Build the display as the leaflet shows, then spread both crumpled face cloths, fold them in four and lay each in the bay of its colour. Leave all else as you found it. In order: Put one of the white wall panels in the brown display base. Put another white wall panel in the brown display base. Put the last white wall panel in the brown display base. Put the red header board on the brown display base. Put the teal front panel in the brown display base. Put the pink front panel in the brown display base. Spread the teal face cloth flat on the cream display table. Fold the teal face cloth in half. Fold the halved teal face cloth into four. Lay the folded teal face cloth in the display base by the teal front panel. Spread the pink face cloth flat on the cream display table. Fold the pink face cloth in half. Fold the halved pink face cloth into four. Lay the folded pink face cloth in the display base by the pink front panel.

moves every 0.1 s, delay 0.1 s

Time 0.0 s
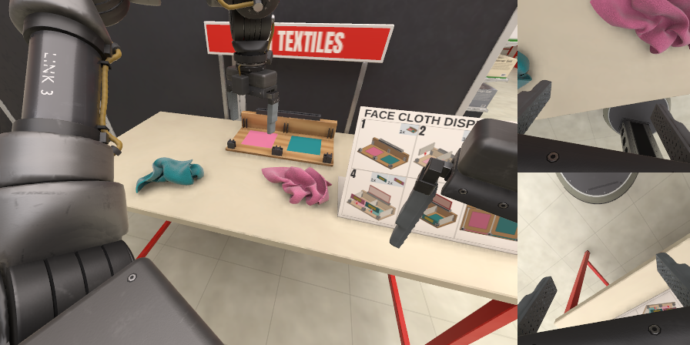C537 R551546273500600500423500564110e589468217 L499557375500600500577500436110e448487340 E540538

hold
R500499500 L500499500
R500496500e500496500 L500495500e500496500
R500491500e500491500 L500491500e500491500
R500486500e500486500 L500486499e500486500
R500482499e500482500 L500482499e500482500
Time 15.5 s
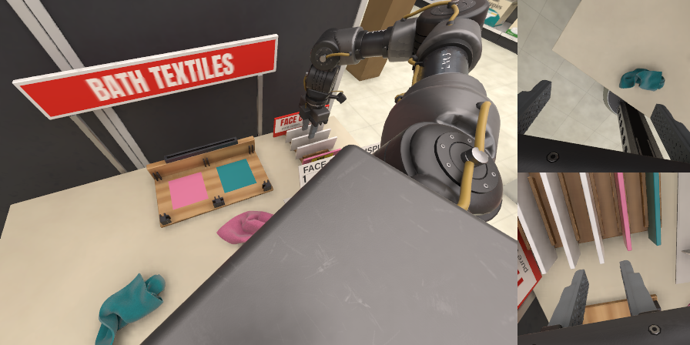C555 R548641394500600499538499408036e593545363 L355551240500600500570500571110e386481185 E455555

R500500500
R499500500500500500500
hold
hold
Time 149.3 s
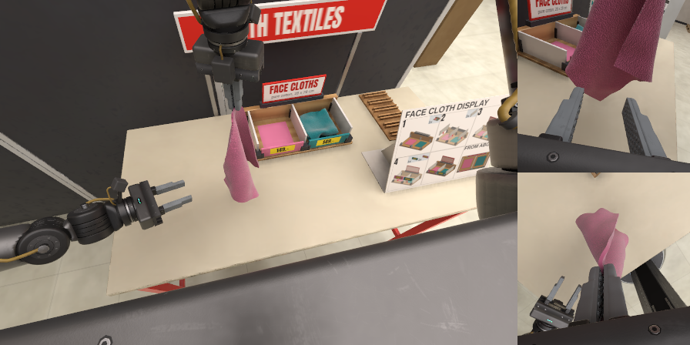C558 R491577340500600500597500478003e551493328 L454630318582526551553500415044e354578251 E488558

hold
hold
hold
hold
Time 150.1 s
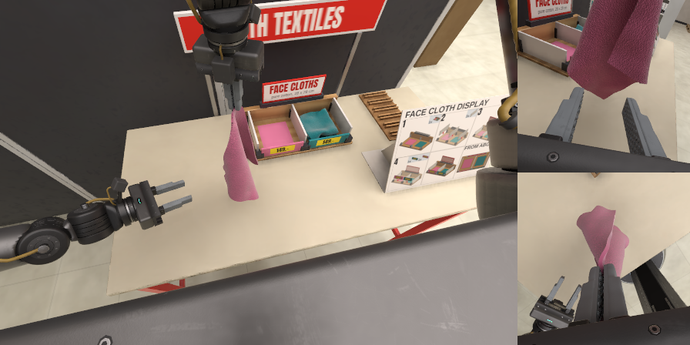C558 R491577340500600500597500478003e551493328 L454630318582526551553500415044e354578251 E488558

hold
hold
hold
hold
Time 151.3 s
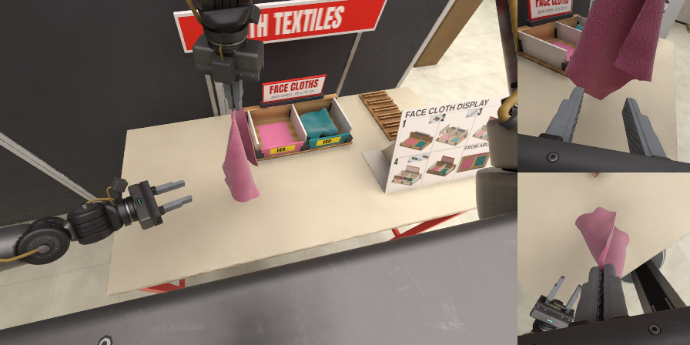C558 R491577340500600500597500478003e551493328 L454630318582526551553500415044e354578251 E488558

hold
L502500502499503502503
L505501504499507505504
L509501507498513508500
L512501509497517509500
L513500511497520508500e511480539
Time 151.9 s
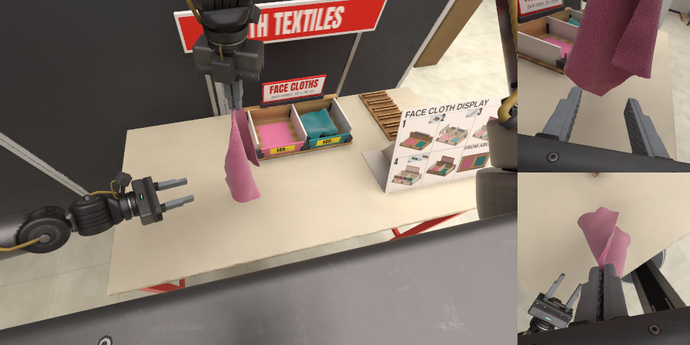C558 R491577340500600501597500478003e551493328 L456631319585531543545502410048e355575256 E488558

L512500510497521506504e515481541
L512500510498521505500
L512500509498521503500
L512499509498521501500
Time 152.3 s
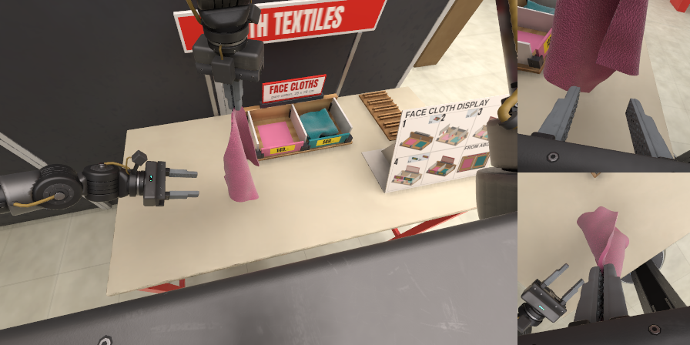C558 R491577340500600500597500478003e551493327 L461631323590540516517501402052e360568272 E488558

L512498509498521500504
L512497509498521498500
L511497509498521496500
L511497509498521494500
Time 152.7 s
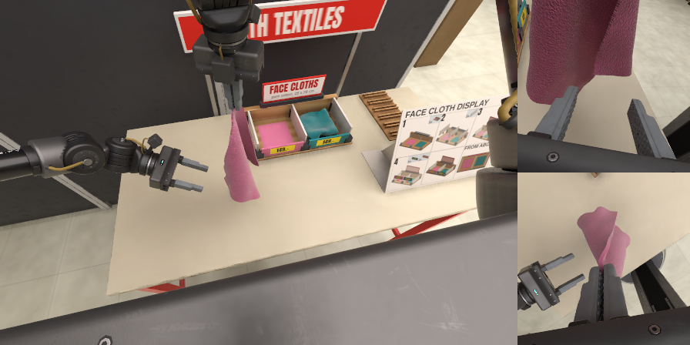C558 R491577340500600500597500478003e551493328 L466630327591540488488499401056e371565287 E488558

L512497509499520492503
L515499506498517492500
L519501501498514492500
L522503494499508495500
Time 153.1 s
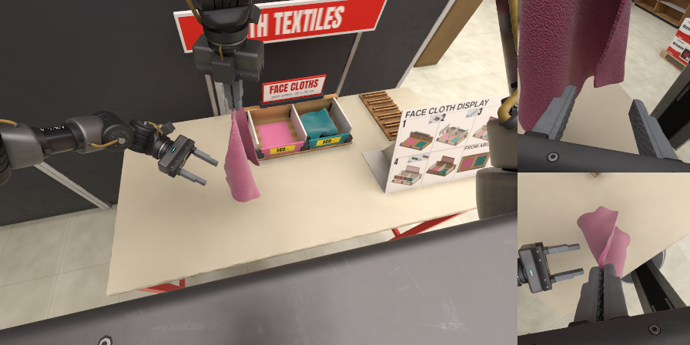C558 R491577340500600500597500478003e551493327 L471629331588530463461499408059e387566300 E488558

L524505490
L523507488
L520506489500500500460
L512503493500500500460
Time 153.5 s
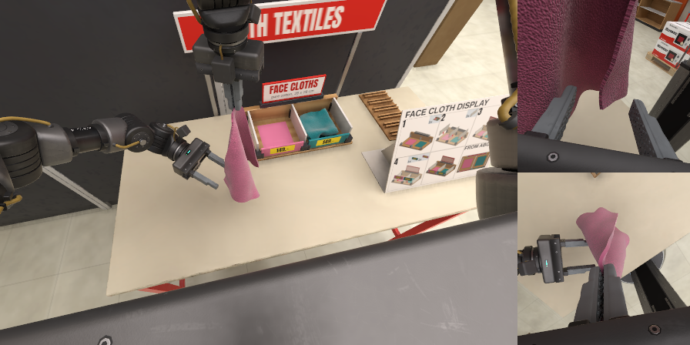C558 R491577340500600500597500478003e551493328 L480631328586526456454500411059e394570304 E488558

L505501497500500500460
L501501500500500500460
L500500500500500500468
hold
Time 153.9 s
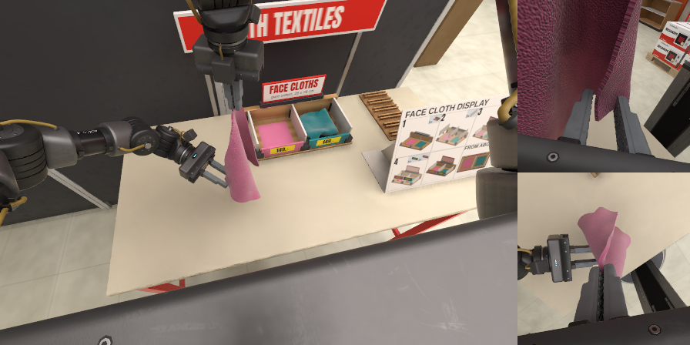C558 R491577340500600500597500478003e550493327 L483632326586526456454500411019e395571304 E488558

hold
hold
hold
hold
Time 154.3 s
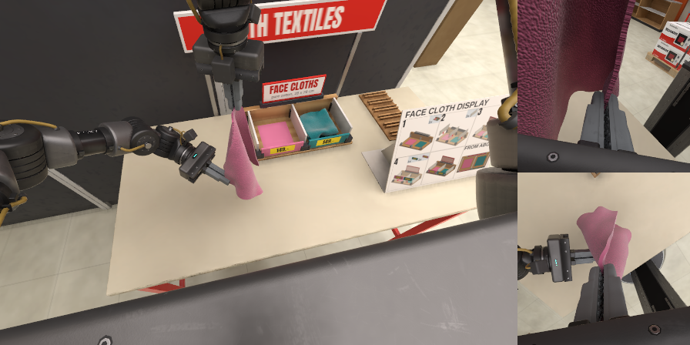C558 R491577340500600500597500478003e551493328 L483632326586526456454500411003e395571304 E488558

hold
hold
hold
L500500500
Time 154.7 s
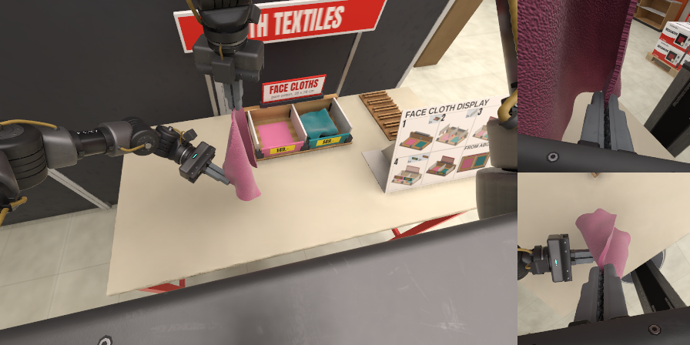C558 R491577340500600500597500478003e551493328 L483632326586526456454500411003e395571304 E488558

hold
hold
hold
hold
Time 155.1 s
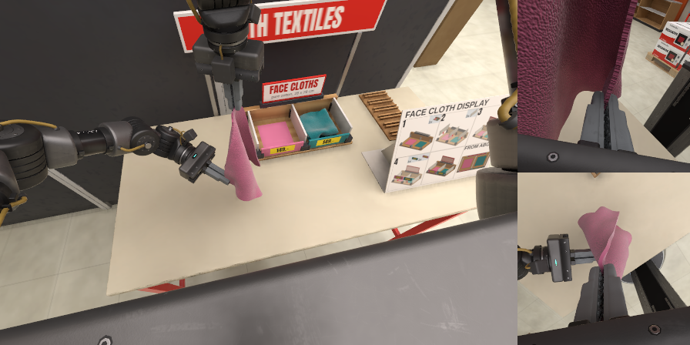C558 R491577340500600500597500478003e551493328 L483632326586526456454500411003e395571304 E488558

hold
hold
hold
hold
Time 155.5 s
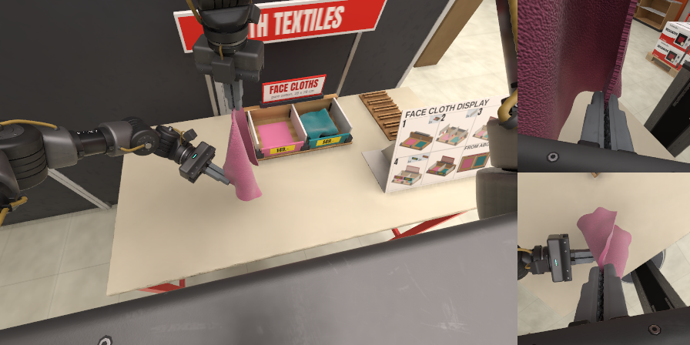C558 R491577340500600500597500478003e551493328 L483632326586526456454500411003e395571304 E488558

hold
hold
hold
hold
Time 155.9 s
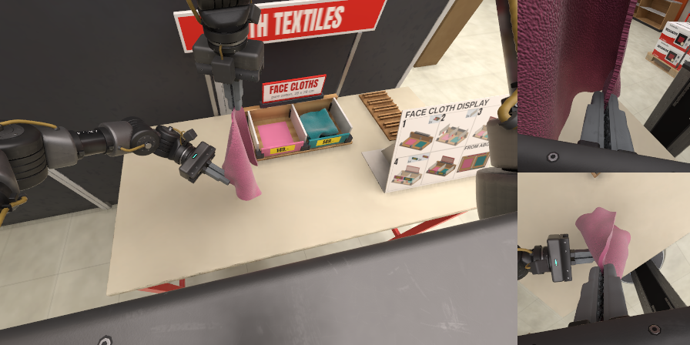C558 R491577340500600500597500478003e551493328 L483632326586526456454500411003e395571304 E488558

hold
hold
R506503503499506502500 L499495503500499507500
R513507507499512503500 L497489507500498515500
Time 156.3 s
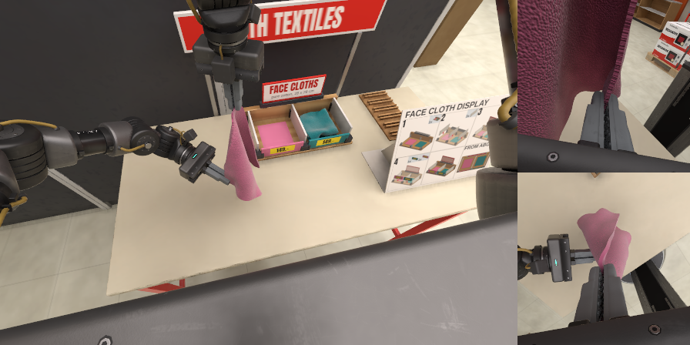C558 R491577340500600500597500478003e551493328 L483632326586526456454500411003e395571304 E488558

R523512512498518504500 L496481512501496524500
R529515514498522505500 L496477514501494530500e503439511
R532516515497525506500 L494474516501491533500
R531516515497526505500 L493474516502490533500
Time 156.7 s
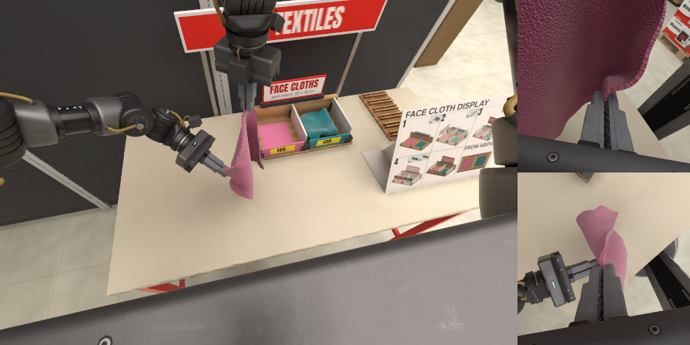C558 R499581345494600499590504456003e562498332 L482626330577550461461488409003e395555307 E488558

R530515516496526505500 L492473516503489533500
R528515516495525505500 L491472516504488532500
R529516515495525505500 L491471516506486531500
R531516516495526505500e538518500 L491471517507485531500
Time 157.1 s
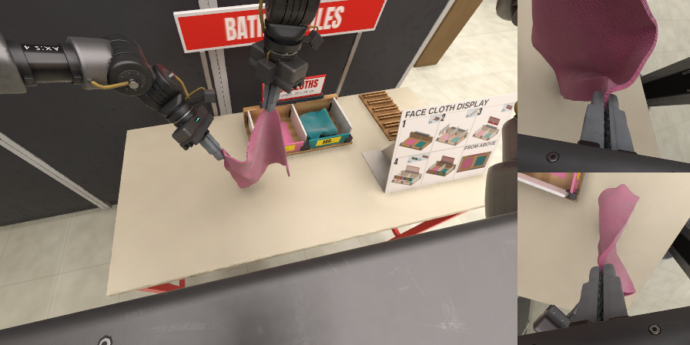C558 R509587350487599497571507430003e578506336 L478616336556578472481479404003e402531310 E488558

R531516515494526505500 L491470517509485530500
R529516517494525504500 L491471519510485529500e551452496
R523517523494521504500 L490476525509486525500
R515516531496516503500 L489485532508489519500
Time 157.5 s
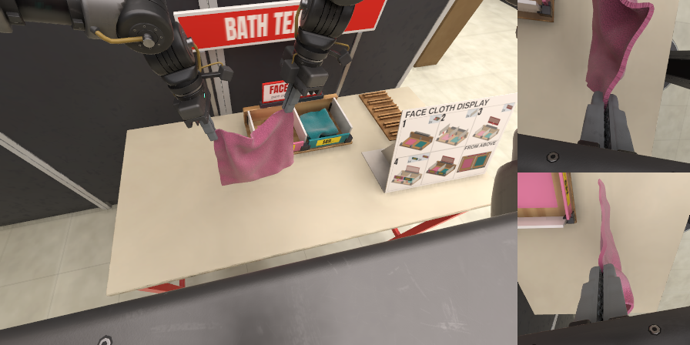C558 R521594357479598495542504409003e593514336 L474604343522597490509487401003e418510309 E488558

R504516537497510501500 L489498537505493511500
R495516535499504500500 L489510535
R493522518 L493523518
R498531497 L499532497
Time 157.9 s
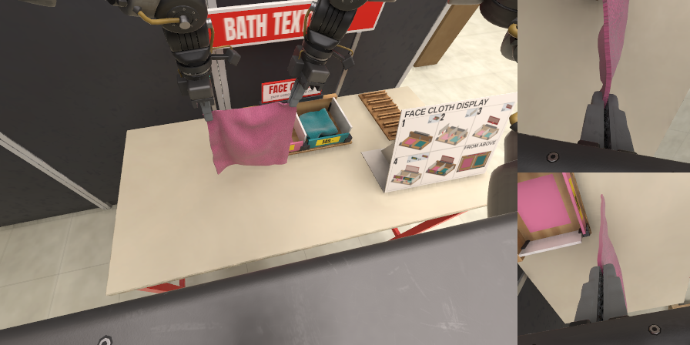C558 R525601371474596493523499403003e591521338 L470600357500600500524500403003e433508310 E488558

R506538474e516521500 L507539474e489518506
R511542460e524524497 L511543460e487519506
R512545453e525527496 L513545454e488521506
R511546454e521529496 L511546454e493526507
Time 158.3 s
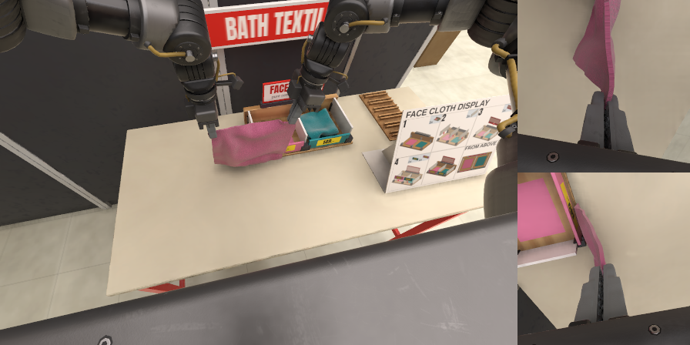C558 R527616364475597494523500403003e596529339 L471616350500600500523500403003e431516313 E488558

R510547455e518530496 L510547455e498530508
R510547455e515531495 L510547455e503532508
R510546454 L511546454e507533507
R511546454 L511546453e511536506
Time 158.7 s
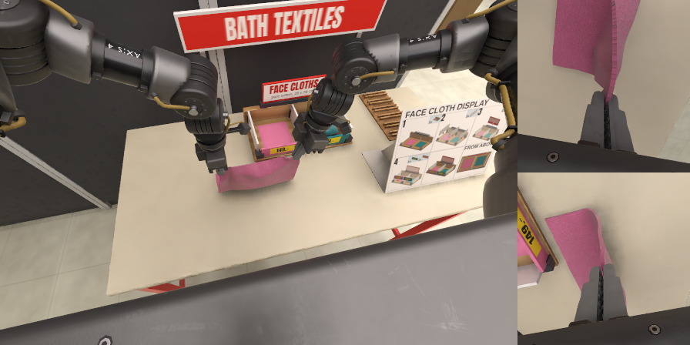C558 R532635345475597494523500403003e604541337 L476635332500600500523500403003e430528316 E488558

R512545454 L511545454e513540505
R511545455 L511545455
R510544456 L510544457e508553501
R509542458 L509542458e505559497
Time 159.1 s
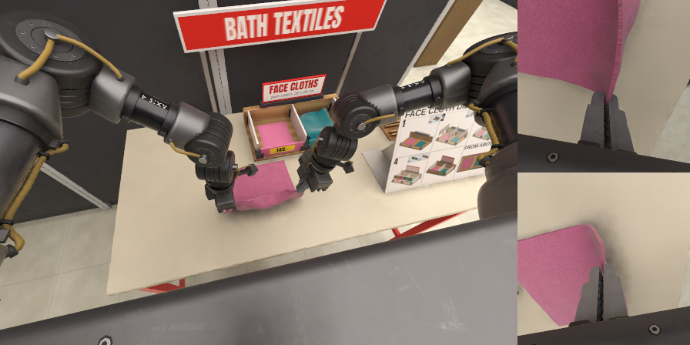C558 R536653327475597494523500403002e607556336 L480653314500600500523500403003e434543318 E488558

R509537461 L509537460e505556494
R508530465 L508531465e506548492
R508524469 L507524470e505542491
R506518475 L506518475
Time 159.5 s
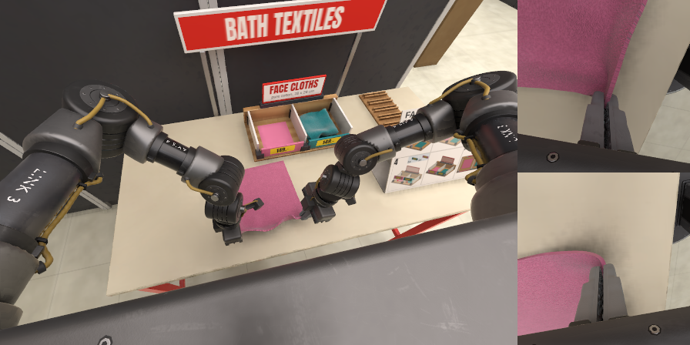C558 R540669311475597494523500403003e609570331 L484669298500600500523500403003e437566316 E488558

R504510485 L504509485
R501503494 L501503494
hold
hold
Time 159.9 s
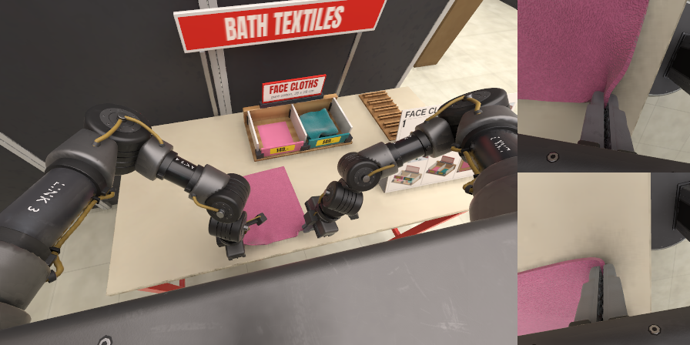C558 R541674304475597494523500403003e611576329 L486673291500600500523500403003e438573314 E488558

hold
hold
R500500500500500500534 L500500500500500500533
hold
hold
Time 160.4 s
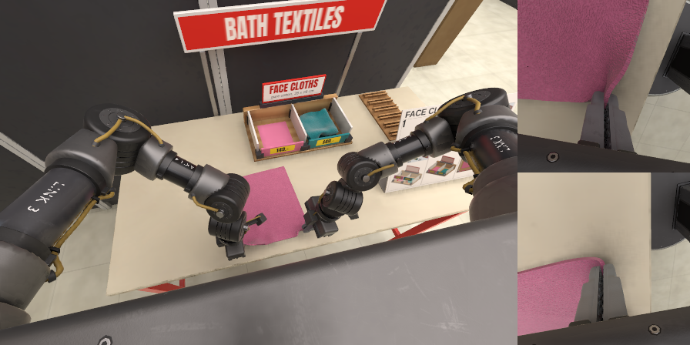C558 R541674304475597494523500403003e611576329 L486673291500600500523500403003e438573314 E488558

hold
hold
L500500500
R500498499500500500506 L500499500500500500507
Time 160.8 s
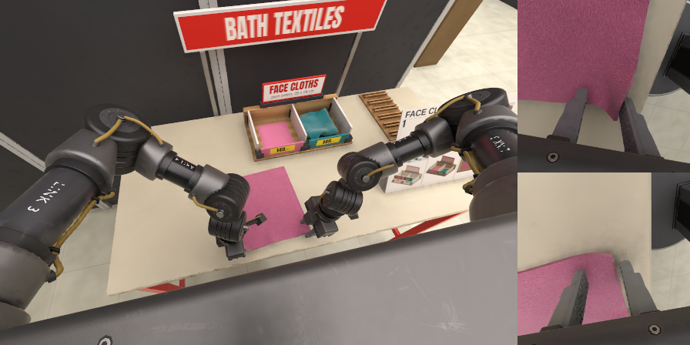C558 R541674304475597494523500403037e611576329 L486673291500600500523500403036e438573314 E488558

R502490498 L499490498
R503482497500499500504 L498481496501501500503
R504480497502495500500 L497480494501505500500
R504484497505489499500 L498484493502511499500
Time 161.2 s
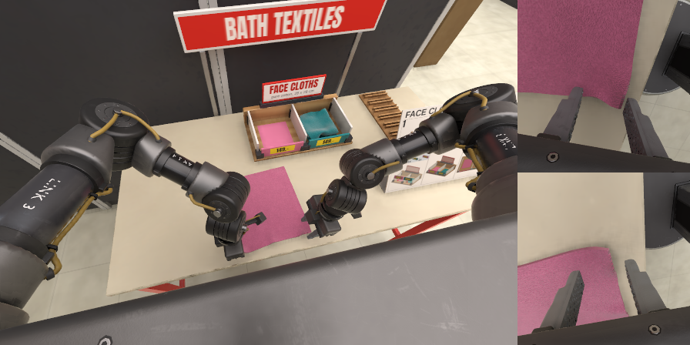C558 R542670304475597494524500403046e612573329 L485670290500600500523500403046e438571315 E488558

R504490498508481497500 L497490493503518499500
R503494499510474496500e484494511 L497494494504523499500
R503495500510471495500e481494512 L496496494505526499500
R503496500510471495500e481496511 L496496494505526499500
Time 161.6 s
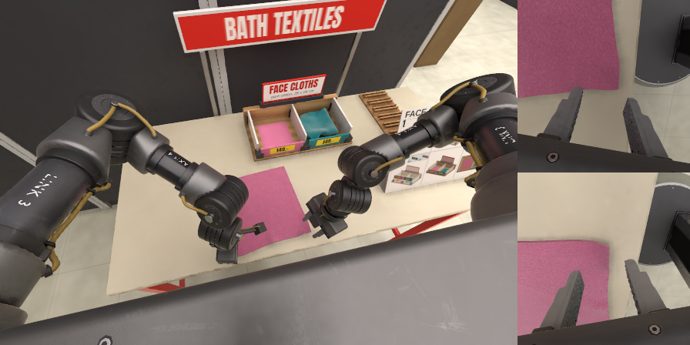C558 R544665303478598498546509412046e609570332 L484665288502600504500504400046e439567316 E488558

R503496500510471495500e481498510 L496495493505526499500
R504496499509472495500e485504505 L497496493505525500500
R503496499507478495500e487506504 L498496495505520500500
R502498499505484496500e488505504 L499498496503514500500
